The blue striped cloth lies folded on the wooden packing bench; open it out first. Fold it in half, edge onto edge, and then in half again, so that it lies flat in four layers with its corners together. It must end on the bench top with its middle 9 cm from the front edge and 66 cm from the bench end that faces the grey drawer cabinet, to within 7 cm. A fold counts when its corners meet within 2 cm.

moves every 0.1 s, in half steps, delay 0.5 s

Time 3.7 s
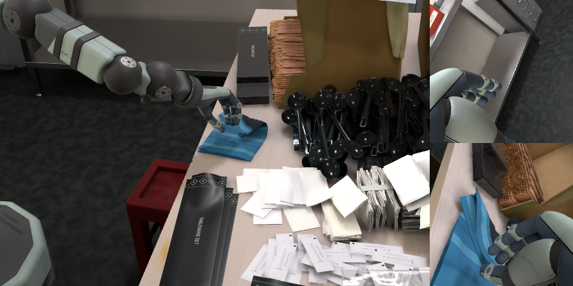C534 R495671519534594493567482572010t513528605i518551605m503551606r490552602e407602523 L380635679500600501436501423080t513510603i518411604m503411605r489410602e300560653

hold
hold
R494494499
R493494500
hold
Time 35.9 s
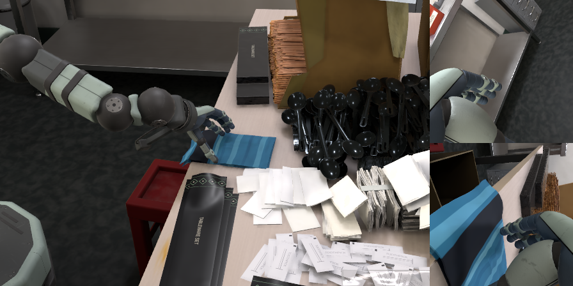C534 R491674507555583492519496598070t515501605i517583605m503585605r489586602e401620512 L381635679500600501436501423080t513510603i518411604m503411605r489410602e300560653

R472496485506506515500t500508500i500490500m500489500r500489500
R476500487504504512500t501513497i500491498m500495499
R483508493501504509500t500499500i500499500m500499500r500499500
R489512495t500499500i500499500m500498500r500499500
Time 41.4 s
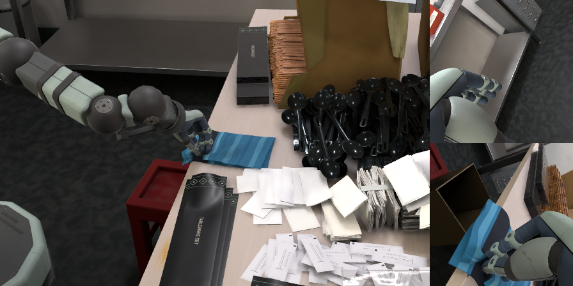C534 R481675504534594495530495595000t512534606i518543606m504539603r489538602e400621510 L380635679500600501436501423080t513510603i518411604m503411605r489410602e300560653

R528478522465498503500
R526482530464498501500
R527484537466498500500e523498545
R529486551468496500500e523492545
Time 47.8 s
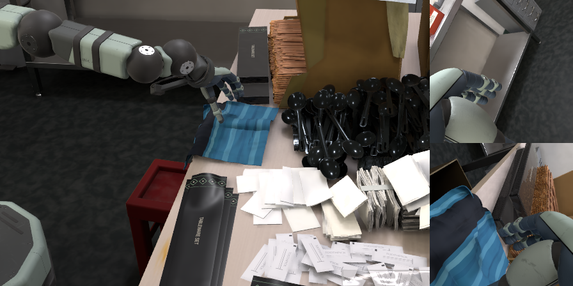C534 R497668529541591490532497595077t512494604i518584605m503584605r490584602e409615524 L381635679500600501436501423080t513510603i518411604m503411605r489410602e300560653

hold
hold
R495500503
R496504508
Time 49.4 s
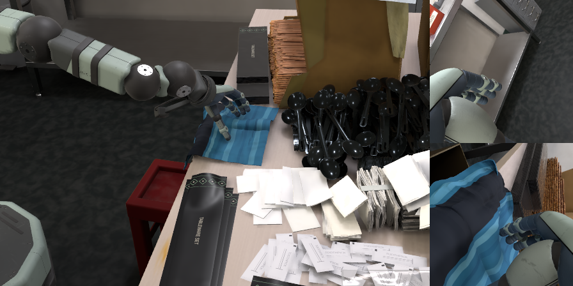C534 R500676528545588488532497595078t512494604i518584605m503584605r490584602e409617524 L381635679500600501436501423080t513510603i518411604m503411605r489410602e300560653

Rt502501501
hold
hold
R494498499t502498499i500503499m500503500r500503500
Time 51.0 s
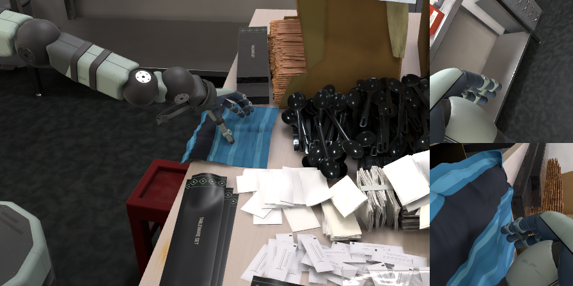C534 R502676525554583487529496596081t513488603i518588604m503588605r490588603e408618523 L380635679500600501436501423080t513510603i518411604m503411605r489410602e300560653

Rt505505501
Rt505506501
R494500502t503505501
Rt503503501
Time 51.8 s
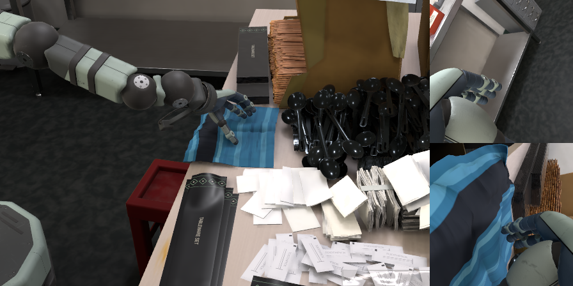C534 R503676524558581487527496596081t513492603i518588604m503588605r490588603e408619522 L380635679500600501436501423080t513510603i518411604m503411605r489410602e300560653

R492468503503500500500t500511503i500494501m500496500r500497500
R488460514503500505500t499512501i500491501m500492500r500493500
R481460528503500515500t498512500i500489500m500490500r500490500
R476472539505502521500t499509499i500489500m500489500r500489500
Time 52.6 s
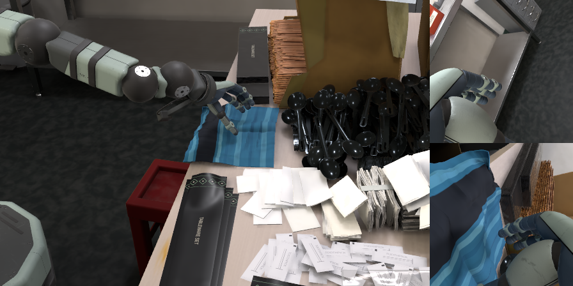C534 R502669527553584489527496596063t513504605i517579606m503581605r490582603e409616524 L381635679500600501436501423080t513510603i518411604m503411605r489410602e300560653

R473494549507500527500t500503500i500495500m500495500r500495500
R474498546506500525500t500502500i500496500m500495500r500495500
R476502539505500521500t500506499i500495499m500498500
R483512524504500512500t500500499i500499500
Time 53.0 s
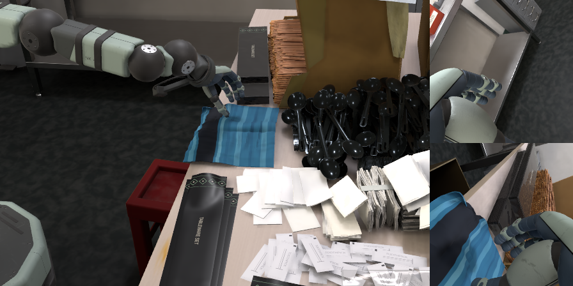C534 R497668538536593493529496596039t513515605i517566606m503567605r490568603e410613528 L381635679500600501436501423080t513510603i518411604m503411605r489410602e300560653

R488518511502500506500t500501500m500499500
R492514503t500498500
hold
hold
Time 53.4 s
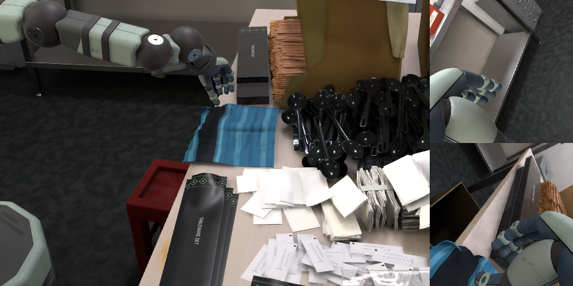C534 R492668547518598497530497595027t513520605i517559605m503560605r490561603e412611531 L381635679500600501436501423080t513510603i518411604m503411605r489410602e300560653

hold
R496498501
R498504504
R499506506
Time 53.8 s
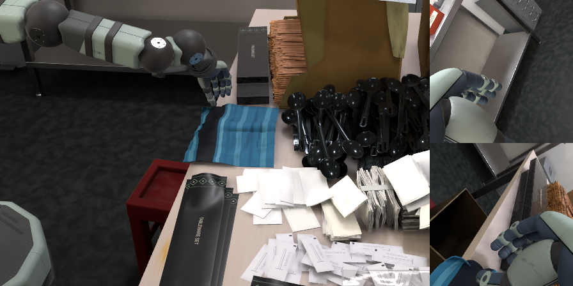C534 R491671549515599498530497595027t512520604i517559606m503559605r490560603e412612532 L381635679500600501436501423080t513510603i518411604m503411605r489410602e300560653

R499508506
R498506504
R495508503
R496508501
R496508501
R494506499
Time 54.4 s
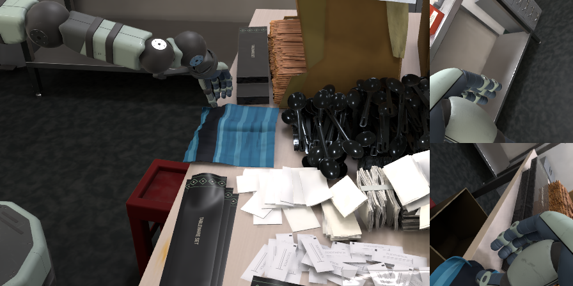C534 R492672549516599498530497595027t512520604i517559606m503559605r490560603e412613532 L381635679500600501436501423080t513510603i518411604m503411605r489410602e300560653

R494506502
R494508502
R494496499t500500501
R494496499
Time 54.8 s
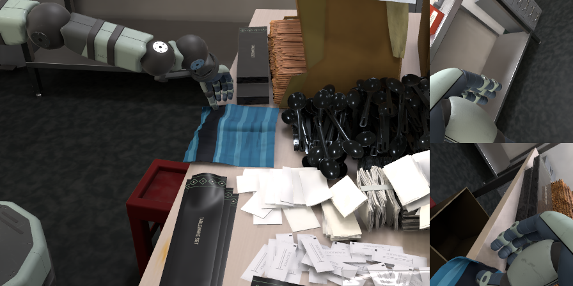C534 R492675550516599498530497595027t512520604i517559606m503559605r490560603e412614532 L381635679500600501436501423080t513510603i518411604m503411605r489410602e300560653

hold
hold
hold
hold
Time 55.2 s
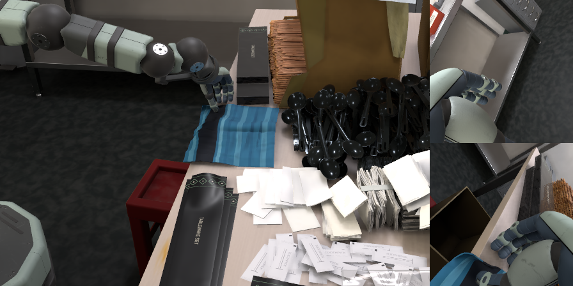C534 R492676550516599498530497595027t512519604i517559606m503559605r490560603e412614532 L380635679501600501436501423080t513510603i518411604m503411605r489410602e300560653

R494498499t501505500i500496500m500497500r500496500
R492498496t501507500i500494500m500495500r500494500
R494498495i500494500m500495500r500494500
R494498495t500506500i500494500m500495500r500494499
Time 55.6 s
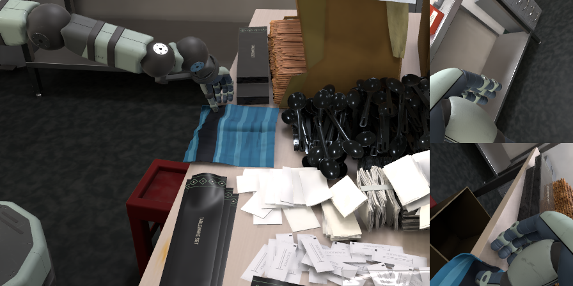C534 R492675550516599498530498595027t512519605i517559606m503559605r490560603e412614532 L380635679500600501436501423080t513510603i518411604m503411605r489410602e300560653

R494498495t500506500i500494500m500495500r500494500
R494498495t500506500i500493500m500495500r500494500
R494498495t500506500i500493500m500495500r500495500
R492498496t500507500i500493500m500495500r500494500
R492498496t500507500i500493499m500495500r500494500
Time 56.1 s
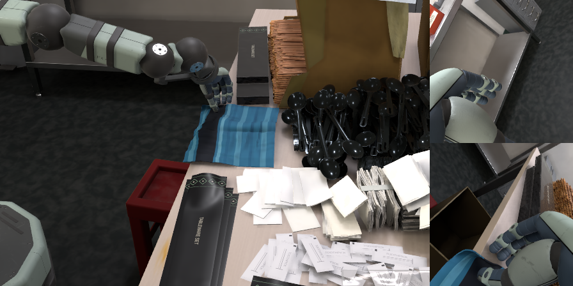C534 R492675549516599498530498595016t513525605i517553606m503554605r490554603e412614532 L381635679500600501436501423080t513510603i518411604m503411605r489410602e300560653

R492498496t500508499i500492498m500494500r500494500
R494498495t501509499m500494500r500494499
Rt501505499i500496499m500494500r500495499
Rt501508498i499496499m500498499
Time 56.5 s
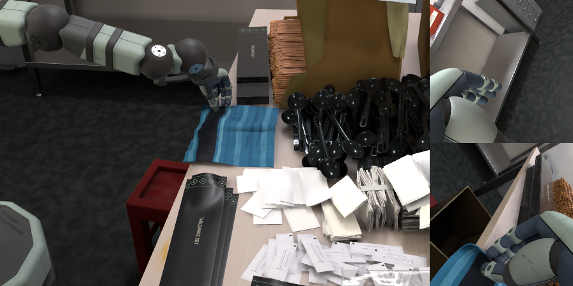C534 R491675548516599498530497595004t512531605i517547606m503549605r490547602e412614531 L380635679500600501436501423080t513510603i518411604m503411605r489410602e300560653

Rt504526490i498487494m501494496
Rt507541479i497478489m501490493
Rt510548468i496472483m501486491
hold
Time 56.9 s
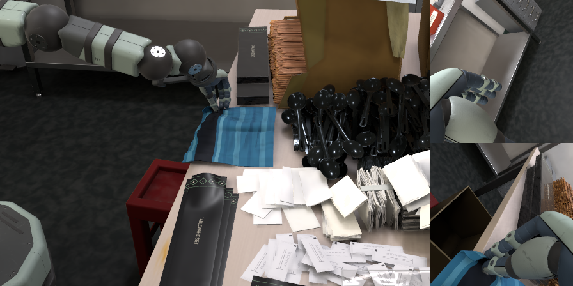C534 R491675547516599498530497595000t511533606i518543606m503543606r489540602e411614531 L381635679500600501436501423080t513510603i518411604m503411605r489410602e300560653

hold
hold
hold
Rt509542470
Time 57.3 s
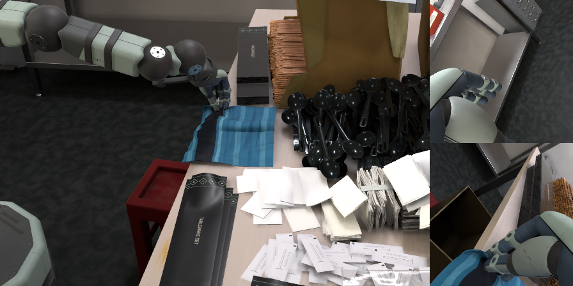C534 R491675547516599498530497595000t512538605i518542605m505543606r490538602e411614531 L381635679500600501436501423080t513510603i518411604m503411605r489410602e300560653

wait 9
R499486496507502493500
R507476490514502485500
R512470482518502480500
R510470476521502478500
R509472471524502475500
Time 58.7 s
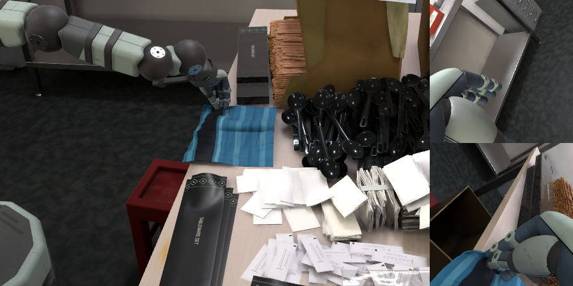C534 R491675547516599498530497595000t511540604i518542605m504544606r490538602e411614531 L381635679500600501436501423080t513510603i518411604m503411605r489410602e300560653

R506476467524504475500
R502480462521506475500
R501484457520508473500
R499484447517508473500
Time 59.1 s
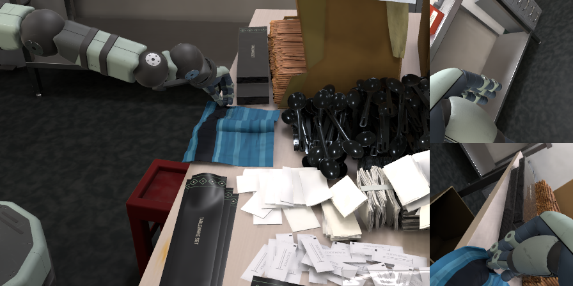C534 R494671544526596507530485594000t511540604i519542605m504544606r490538602e410615527 L381635679500600501436501423080t513510603i518411604m503411605r489410602e300560653

R494484436511508475500
R487488433505508479500t510538472i496475485
R484494436500510483500m501486492
R481498435497508485500
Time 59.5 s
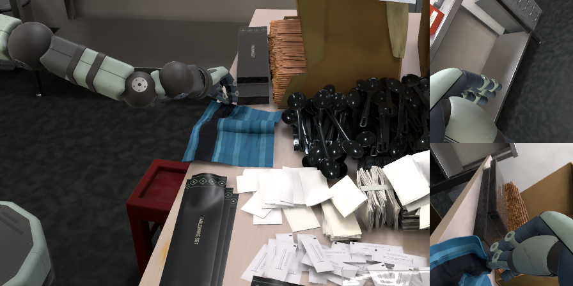C534 R497667536546586523528462588000t511540604i519542606m504543606r490538602e404618516 L381635679500600501436501423080t513510603i518411604m503411605r489410602e300560653

R475502434495506486500
R469506436497506490500
R465510441497504492500t509532475
R469510453499502496500t509529477
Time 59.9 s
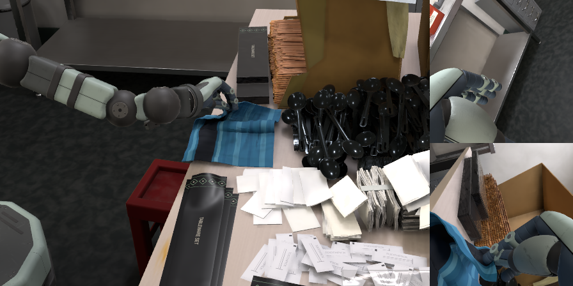C534 R496665522560576523527453584000t510545603i518539604m503543606r490538602e398621507 L380635679500600501436501423080t513510603i518411604m503411605r489410602e300560653

R475510469
R483504483t509528478
R491500494
hold
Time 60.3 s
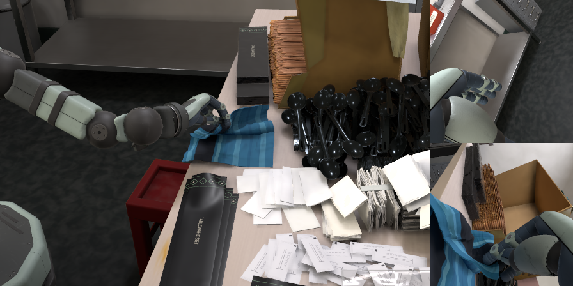C534 R491666508567572519527453584000t511551600i518538604m502542605r490538602e392624502 L381635679500600501436501423080t513510603i518411604m503411605r489410602e300560653

hold
hold
hold
hold
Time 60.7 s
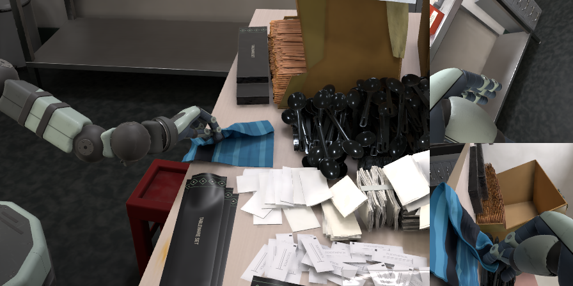C534 R488668503568571519526453584000t511552600i518538604m502542605r490538602e390626500 L381635679500600501436501423080t513510603i518411604m503411605r489410602e300560653

R479498495503498510500
R462502488507496520500
R460510485506496518500
R467516484504498512500
R479512491502500506500
hold
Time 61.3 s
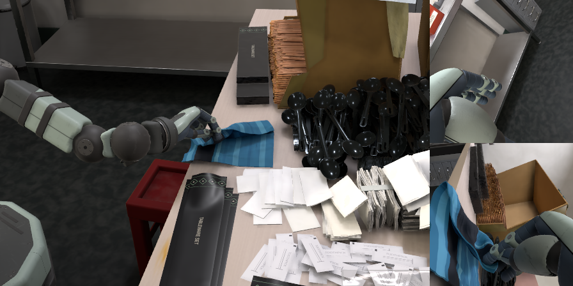C534 R486668503565573520527453584000t511552600i518537604m502542605r490538602e390626500 L381635679500600501436501423080t513510603i518411604m503411605r489410602e300560653

hold
hold
hold
hold
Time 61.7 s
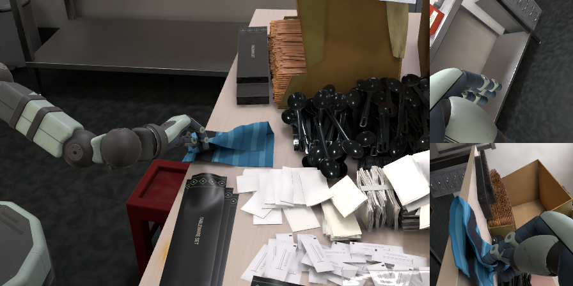C534 R480672500557579523531453583000t511552600i518537604m502542605r490538602e388626498 L381635679500600501436501423080t513510603i518411604m503411605r489410602e300560653

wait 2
R497506500
R499516498500502497500
R498512501
R496502501499502498500
R496498501
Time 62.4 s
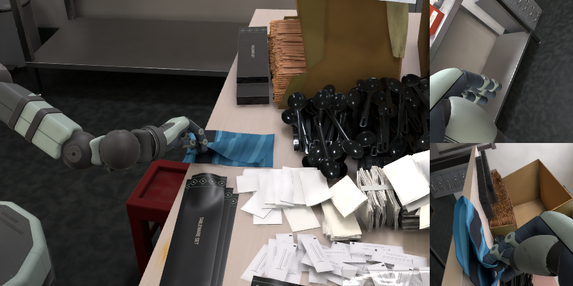C534 R480672500557579523531453583000t511552600i518537603m502542605r490538602e388626498 L381635679500600501436501423080t513510603i518411604m503411605r489410602e300560653

hold
hold
R496496501t509527479i497480487r500501501
R494496499t506514491i498491495m501496497r499508502
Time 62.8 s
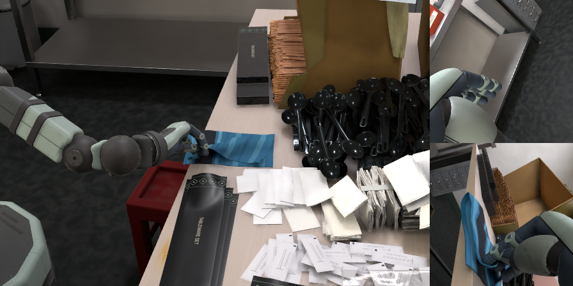C534 R480674500558578522531453582000t510552600i518537603m502542605r490538602e387627498 L381635679500600501436501423080t513510603i518411604m503411605r489410602e300560653

R493494497t503488503i501514503m501514501r499519502
R495492496t502460505i501530502m500523500r498531501
R495492496i499530502m500522501r500522500
R496494498t503454506i499531501m500519501r502511498
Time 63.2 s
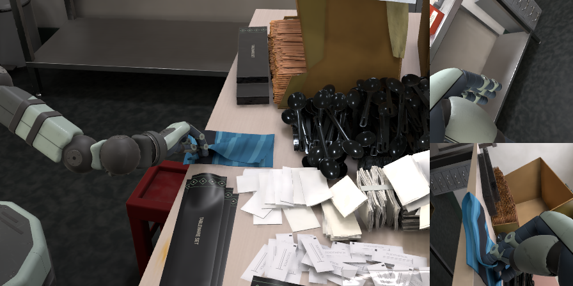C534 R480675500558578522531453583000t511552600i518537603m502542605r489538602e387627498 L381635679500600501436501423080t513510603i518411604m503411605r489410602e300560653

R496494498t503462502i498525500m501510500r502505498
R494494499t501487499i499507499r501504499
R494496495t500492499i500500501
R494496495t502495500i501497500
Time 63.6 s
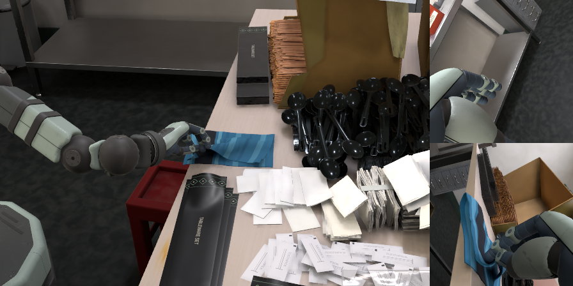C534 R480674499559578522531453582005t510538601i518551604m502560605r488565604e387627498 L381635679500600501436501423080t513510603i518411604m503411605r489410602e300560653

R495496496t501495501
R496494498i500499500
R496496498t501497501
hold
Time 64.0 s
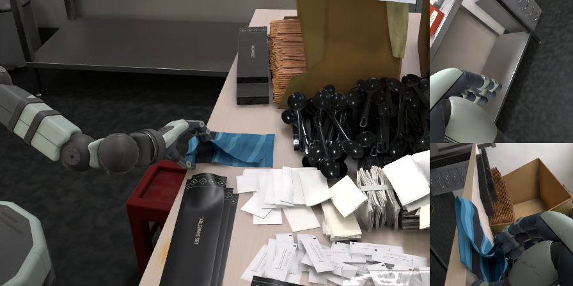C534 R479673498559578522531453583049t512509604i517572605m503570606r490570602e387627498 L380635679500600501436501423080t513510603i518411604m503411605r489410602e300560653

Rt501499500
hold
R496494501t501496500i500503500m500503500r500503500
R496480501t501491500i500506500m500507500r500507500
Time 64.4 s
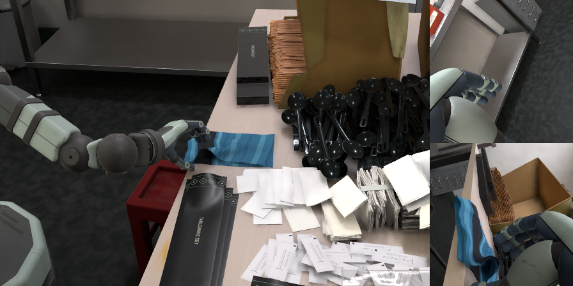C534 R479672498558578522531453583051t513506605i518570605m503570606r490570602e387627498 L381635679500600501436501423080t513510603i518411604m503411605r489410602e300560653

R498464501497500500500t500488499i500509500m500510500r500510500
R508464511490498503500i500511500m500511500r500511500
R519474523479498505500t499495500
R530488532473500507500
R533500536470500506500
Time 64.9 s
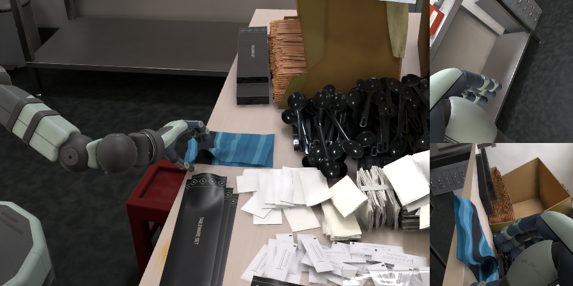C534 R479672497558578522532453583054t513505605i517572605m503571606r490572602e387627498 L381635679500600501436501423080t513510603i518411604m503411605r489410602e300560653

R533504536470498506500t500501500
R530506535470498506500
R529508533472498505500
R525512529475498506500
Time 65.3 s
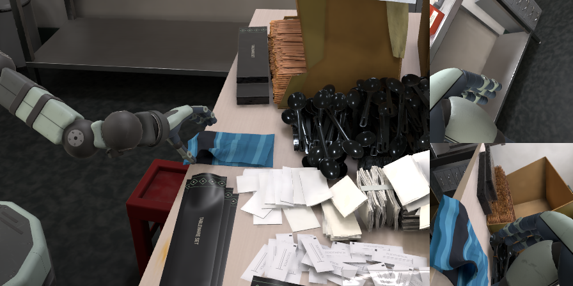C534 R484665500555582511532466588077t512494604i518584605m503583606r490584603e393619502 L380635679500600501436501423080t513510603i518411604m503411605r489410602e300560653

R516520518483500504500
R503526508
R498516501
R497504500499500498500
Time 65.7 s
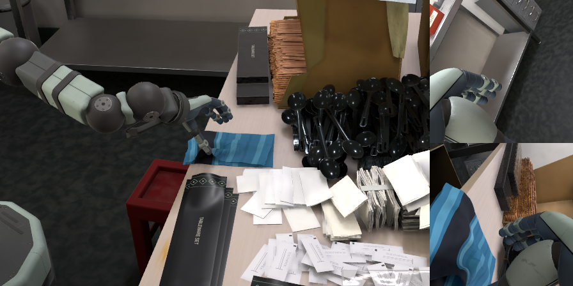C534 R492667507551586493532488594076t512495604i517584605m503583606r490584602e402622512 L381635679500600501436501423080t513510603i518411604m503411605r489410602e300560653

R496498501
hold
hold
hold
